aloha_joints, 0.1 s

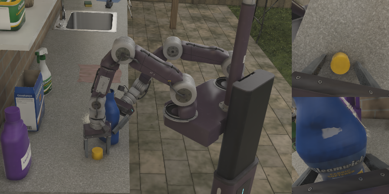R joints -39 72 82 111 49 -153, 381 311 86, -3 88 -47, 100 3 0, 110. L joints 41 51 114 -1 15 -70, 319 417 22, 0 0 -100, 50 87 0, 83. Torso joints 806. Camera -743 1357 1095, 57 -67 -48, -74 -67 6
[0.721, 0.887, 1.981, -0.019, 0.269, -1.226, 0.75, -0.680, 1.253, 1.438, 1.944, 0.863, -2.665, 1.00, 0.806]

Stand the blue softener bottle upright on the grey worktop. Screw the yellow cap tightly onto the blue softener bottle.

[0.722, 0.887, 1.976, -0.017, 0.276, -1.229, 0.39, -0.680, 1.250, 1.439, 1.941, 0.861, -2.660, 0.64, 0.806]
